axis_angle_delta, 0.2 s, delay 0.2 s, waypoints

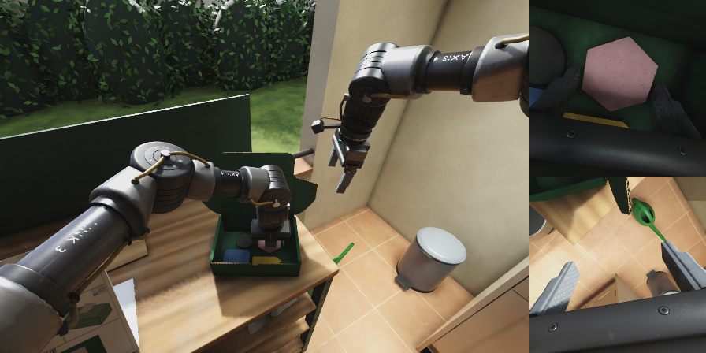R 633 -167 1121, 7 9 -99, 100 4 7, 95. L 574 9 877, 18 1 -98, 4 -100 0, 83. Base. Head 3 39. Camera 135 4 1510, 78 4 -63, 5 -100 0

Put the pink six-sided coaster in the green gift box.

right position: 0.0 0.0 0.0; rotation: -0.13 0.40 -0.91 0.1
left position: -0.1 0.4 7.0; rotation: 0.97 -0.09 -0.22 0.2
base: 0.0 0.0 -0.1
head: -0.1 0.0
